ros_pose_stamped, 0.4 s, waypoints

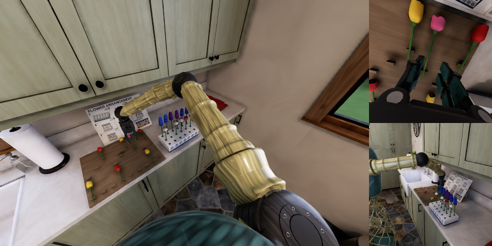R 879 -51 83, -4 -1 -100, 12 -99 0, 40. Base. Camera 123 -45 770, 65 -41 -64, -53 -85 0
pose: {position: {x: 0.8793, y: -0.0511, z: 0.0831}, orientation: {x: 0.998, y: 0.062, z: -0.021, w: 0.002}}
gripper: {position: 0.0400}
base: {forward: 0.0000, left: 0.0000, turn_left: 0.000}

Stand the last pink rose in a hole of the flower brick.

pose: {position: {x: 0.9028, y: -0.0357, z: 0.0797}, orientation: {x: 0.996, y: 0.062, z: -0.061, w: 0.007}}
base: {forward: 0.0001, left: 0.0000, turn_left: 0.000}
